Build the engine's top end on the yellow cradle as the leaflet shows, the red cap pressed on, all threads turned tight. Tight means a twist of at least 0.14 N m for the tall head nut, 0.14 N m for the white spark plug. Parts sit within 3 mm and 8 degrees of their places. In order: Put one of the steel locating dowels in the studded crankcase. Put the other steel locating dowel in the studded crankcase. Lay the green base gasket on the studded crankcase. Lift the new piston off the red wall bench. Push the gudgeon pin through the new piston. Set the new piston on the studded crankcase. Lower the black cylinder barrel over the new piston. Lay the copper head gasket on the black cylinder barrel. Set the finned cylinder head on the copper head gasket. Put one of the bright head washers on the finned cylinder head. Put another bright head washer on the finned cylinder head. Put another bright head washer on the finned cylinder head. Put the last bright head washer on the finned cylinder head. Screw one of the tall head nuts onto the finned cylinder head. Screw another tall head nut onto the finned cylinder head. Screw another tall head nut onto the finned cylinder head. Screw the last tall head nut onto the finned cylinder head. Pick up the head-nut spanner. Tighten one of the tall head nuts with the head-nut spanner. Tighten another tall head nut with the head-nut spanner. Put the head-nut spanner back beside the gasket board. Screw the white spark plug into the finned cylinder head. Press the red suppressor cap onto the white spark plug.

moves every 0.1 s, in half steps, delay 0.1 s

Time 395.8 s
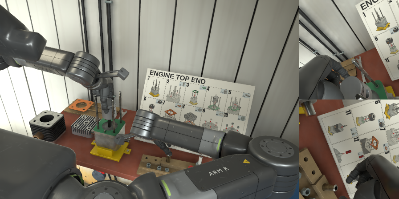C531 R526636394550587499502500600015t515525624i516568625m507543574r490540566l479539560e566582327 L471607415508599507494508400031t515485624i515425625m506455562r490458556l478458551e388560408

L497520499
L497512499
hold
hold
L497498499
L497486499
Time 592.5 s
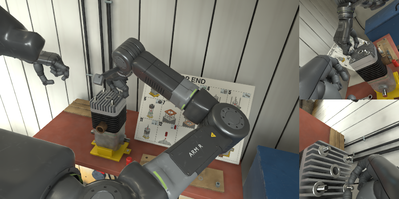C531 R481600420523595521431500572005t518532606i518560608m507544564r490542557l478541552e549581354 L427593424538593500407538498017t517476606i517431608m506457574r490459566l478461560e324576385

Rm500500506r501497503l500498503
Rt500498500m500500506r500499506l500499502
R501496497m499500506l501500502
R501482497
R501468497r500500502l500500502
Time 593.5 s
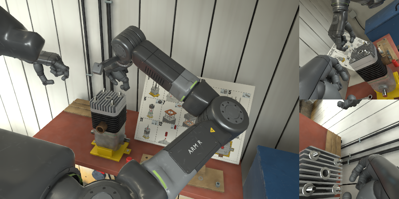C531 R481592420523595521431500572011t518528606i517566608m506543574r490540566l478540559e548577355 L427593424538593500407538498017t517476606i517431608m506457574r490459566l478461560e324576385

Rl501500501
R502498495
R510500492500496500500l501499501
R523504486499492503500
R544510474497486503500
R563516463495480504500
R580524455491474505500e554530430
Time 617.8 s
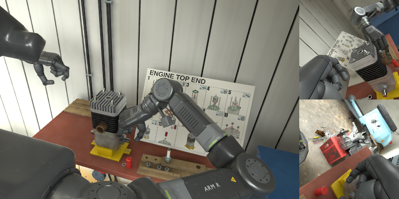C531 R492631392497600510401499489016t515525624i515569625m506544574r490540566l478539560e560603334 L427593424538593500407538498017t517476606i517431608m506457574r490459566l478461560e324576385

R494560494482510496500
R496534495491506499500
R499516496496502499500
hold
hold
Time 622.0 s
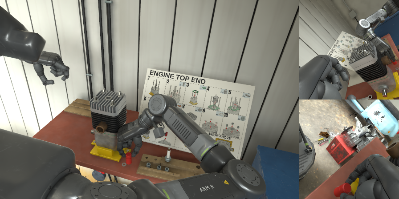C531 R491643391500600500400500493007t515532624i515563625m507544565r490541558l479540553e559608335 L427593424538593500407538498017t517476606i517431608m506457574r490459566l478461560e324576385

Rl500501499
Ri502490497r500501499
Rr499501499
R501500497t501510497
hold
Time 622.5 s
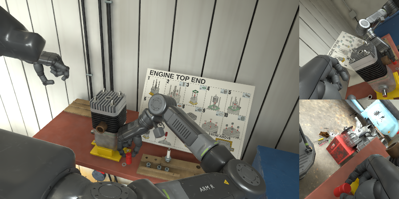C531 R491643391500600500400500493007t515532624i516562625m507545563r490542556l478542551e558608335 L427593424538593500407538498017t517476606i517431608m506457574r490459566l478461560e324576385

Rt501511497
Ri501490497
R499498498i501489497
R505496496t501511497
R515494495500502500500i502488496
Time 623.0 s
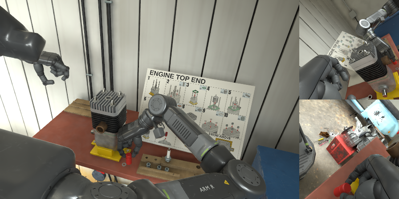C531 R491643391500600500400500493007t515532624i515562625m507545563r489543556l478542551e559608335 L427593424538593500407538498017t517476606i517431608m506457574r490459566l478461560e324576385

R535492490500504500500t501512496e517486477
R556488485500504500500
R578484481500506500500
R595480480500508500500i502488496
R603484479497510499500t502513496
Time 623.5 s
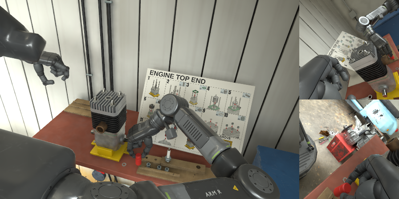C531 R502641389500600500400500497007t515532624i516562625m507545563r489543556l478542551e563605327 L427593424538593500407538498017t517476606i517431608m506457574r490459566l478461560e324576385

R605490478497512499500i502487496
R604496483497514499500
R607502484497516499500e515478450
R607506486497518499500
R606508489497520497500
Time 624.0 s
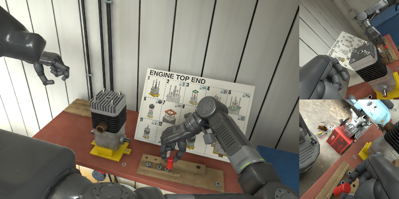C531 R532639384500600498401500510007t515532624i516562625m507545563r489543556l478542551e569599310 L428592424538593500407538498017t517476606i517431608m506457574r490459566l478461560e324576385

R592516489497518497500
R565524492497512499500
R536526494497506499500
R514522497
R502514499
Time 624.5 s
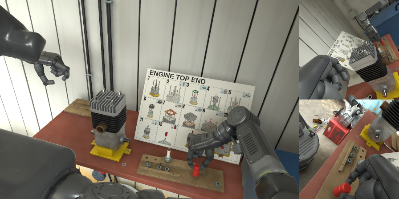C531 R550644382500600496402501521007t515532624i516562625m507545563r489543556l478542551e570599306 L428593424538593500407538498017t517476606i517431608m506457574r490459566l478461560e324576385

hold
Rt501507498i501493498
Rt499500500i500500501
Rt500499500i500501500
Rt500498500i500502500
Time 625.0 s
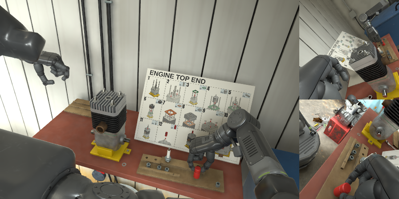C531 R550646382501600496402502521008t515531624i516563626m507545563r489543556l478542551e570599307 L428593424538593500407538498017t517476606i517431608m506457574r490459566l478461560e324576385

Rt500498500i500502499
R497498499t500498500i500503500
Rt500495500i500505500m500499504r500500503l501498502
Rm500499506r500499504l501498503
Ri499503500m500500506r500498507l501498505
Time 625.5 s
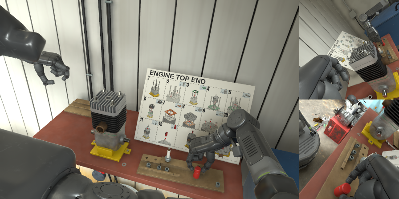C531 R550646382501600495402502521015t515526624i516568625m507544565r490542557l478541552e570600307 L428593424538593500407538498017t517476606i517431608m506457574r490459566l478461560e324576385

Rm499500506
R499490498t500499500m499500505r500500504
R499478498m500499504r500500502l500500502
R499466498m500500502r500500502
R499462498m500500502l500500502
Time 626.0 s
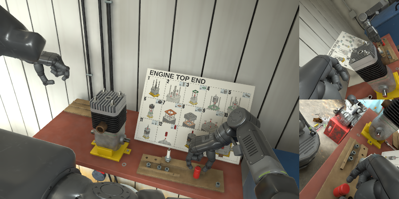C531 R550644382501600495402502521018t515524624i515570625m506543573r490541564l478539557e570599307 L428593424538593500407538498017t517476606i517431608m506457574r490459566l478461560e324576385

R499472498r500500502
R497486499l501500502
hold
hold
hold
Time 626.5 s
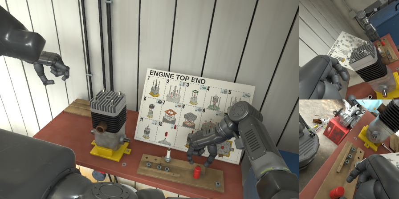C531 R550639382501600495402502521018t515524624i515570625m506543574r490541566l479539560e570598307 L428593424538593500407538498017t517476606i517431608m506457574r490459566l478461560e324576385

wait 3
R497496499
hold
hold
R500498500
hold
Rt500496501i500505501
Rt500485502i500516502
Rt500473501i500526500
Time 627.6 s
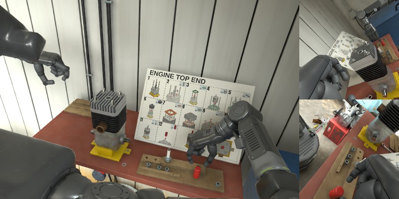C531 R550639382501600495402502521022t515522625i515573626m506543574r490541566l479539560e570598307 L428593424538593500407538498017t517476606i517431608m506457574r490459566l478461560e324576385

Rt500470498i500527497
Rt500478497i500519497
hold
Ri500504499
hold
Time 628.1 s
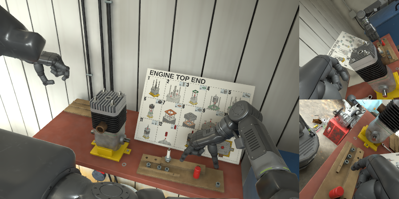C531 R550639382501600495402502521070t515489623i515604624m506543574r490541566l479539560e570598307 L428593424538593500407538498017t517476606i517431608m506457574r490459566l478461560e324576385

hold
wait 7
R490498497502506499500t500507502i500492502
R482498496502514499500t500513502i500487502
R470500493500524500500t500515500i500484498
R459502493500534500500t500511498i500488494
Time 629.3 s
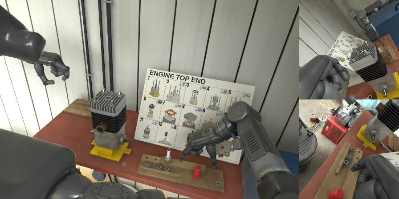C531 R548639382501600496404502528057t515497625i515595626m506543574r490541566l479539560e570597304 L428593424538593500407538498017t517476606i517431608m506457574r490459566l478461560e324576385

R453502493502538499500t500508493i500489487
R451500494503538501500t500509487i501489485
R451500494503536501500t501510485i501490489
R451502492500538500500t501510488i501490495
R451502492500538500500t501512494i501491499
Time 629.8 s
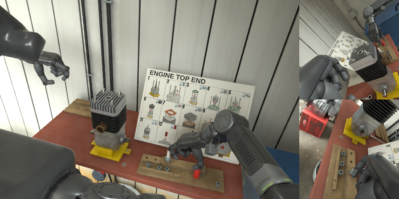C531 R537640381500600497417502555032t515513612i516577609m506543574r490541566l479539560e571595296 L428593424538593500407538498017t517476606i517431608m506457574r490459566l478461560e324576385

R451500494502538499500t501510498i501495500
R454502495502538499500t501509500i500495500
R452502496501538502500t500498499i500498499m500500499r500500499l500500499
R453504497501538502500t500495500i500498500m500500499r500499500
R454506501502536499500t501500500i500498500m500501500e501500510
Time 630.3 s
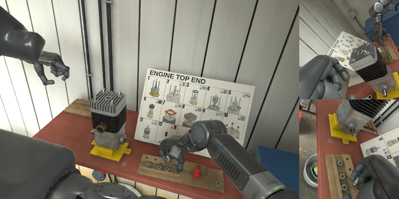C531 R524641379499600497440502580014t517526607i517567608m506543574r490541566l479539560e571593291 L428593424538593500407538498017t517476606i517431608m506457574r490459566l478461560e324576385

R454506503502536499500t500503500m500500501
R455506505500538500500t500504500i500499500l500500501
R456510509500540500500t500501499i500498499
R457510511500538500500t500504499i501496498m500500498r500501498l500500499
R458512513502538499500t500501500i500499500m500500499r500501500l501500500
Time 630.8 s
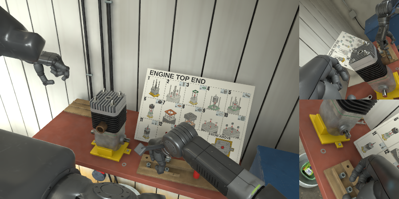C531 R513644381499600498470501595014t517526606i517566608m506543575r490540566l478539560e571597298 L428593424538593500407538498017t517476606i517431608m506457574r490459566l478461560e324576386

R458512514502538499500t500503499i500498499m500500499r500500499l501500499
R459512516500538500500t500500501i499502501m500500501r500500501l500500501
R460514518499538498500
R460516520501538497500
R460516520502538499500i500501500
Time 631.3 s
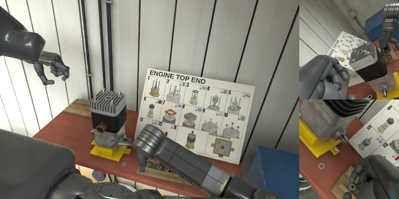C531 R502647385499600499504501600011t517528606i518565607m506543574r490540566l478539560e566608315 L428593424538593500407538498017t517476606i517431608m506457574r490459566l478461560e324576386

R460514518500538500500
R460514518499538498500e447538580
R460514518499536498500e443534575
R462514519501534497500e442532565
R470512512502528499500e451526549
